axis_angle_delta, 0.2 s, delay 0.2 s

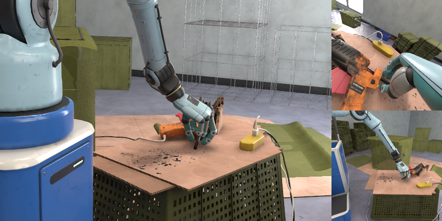R 349 840 401, -2 22 -97, 100 7 0, 24, tips 18 35 148, 29 77 149, 7 76 149, -12 47 73, -26 47 66. Camera 740 -662 869, -31 92 -24, 94 33 4

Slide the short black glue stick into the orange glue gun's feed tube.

position: 0.1 -0.7 3.1; rotation: 0.09 -0.21 0.97 3.1; gripper: 2.5; thumb: 0.0 0.0 0.0; index: 0.0 0.0 0.0; middle: 0.0 0.1 0.0; ring: 0.0 0.0 0.3; little: 0.1 0.0 0.3
